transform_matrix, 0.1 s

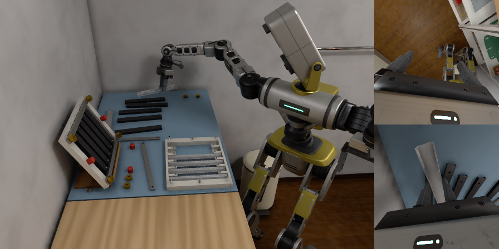R 60 -754 90, 18 -8 -98, 39 92 0, 29. L 300 300 222, 0 0 -100, -7 -100 0, 110. Base. Camera 1129 361 818, -64 -56 -53, -66 75 0
right matrix: -0.904 0.387 0.179 0.060 0.379 0.922 -0.080 -0.754 -0.196 -0.004 -0.981 0.090; gripper: 0.029
left matrix: 0.998 -0.067 0.003 0.300 -0.067 -0.998 0.000 0.300 0.003 0.000 -1.000 0.222; gripper: 0.110
base: 0.000 0.000 0.000

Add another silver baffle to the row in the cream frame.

right matrix: -0.978 0.060 0.201 0.095 0.059 0.998 -0.010 -0.703 -0.201 0.002 -0.980 0.090; gripper: 0.000
left matrix: 0.998 -0.067 0.003 0.300 -0.067 -0.998 -0.001 0.300 0.003 0.001 -1.000 0.222
